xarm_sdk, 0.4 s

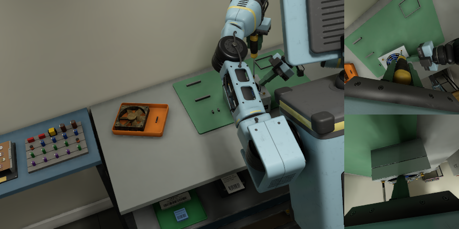R 554 22 113, 2 81 -59, -100 2 0, 0. L 611 36 265, 0 -1 -100, -66 -76 1, 31. Base. Camera -572 575 1235, 69 -10 -71, -26 -96 -13
right.set_servo_cartesian([553.5, 22.1, 112.7, -179.9, 53.6, -91.3])
right.set_gripper_position(0)
left.set_servo_cartesian([611.5, 36.1, 264.8, 179.5, -0.2, -40.9])
left.set_gripper_position(237)
base.move(0.0, 0.0, 0.0)

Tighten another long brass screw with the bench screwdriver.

right.set_servo_cartesian([553.3, 21.5, 104.9, -180.6, 52.7, -91.8])
left.set_servo_cartesian([610.9, 34.6, 261.7, 179.9, -0.5, -76.2])
left.set_gripper_position(0)
base.move(-0.1, 0.1, 0.0)
